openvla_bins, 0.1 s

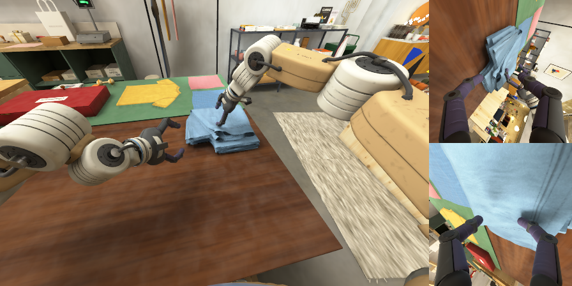R 15 -123 623, -34 30 89, 2 95 -31, 63, tips 0 -40 146, 0 39 146. L -114 -14 459, 33 -20 92, -12 -98 -16, 63, tips 0 40 146, 0 -40 147. Base. Camera 1249, 0 -72 -69

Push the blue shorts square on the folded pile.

128 130 129 128 128 130 128 128 128 128 128 128 128 128 128 128 128 128 128 129 128 128 128 128 128 128 128 128 128
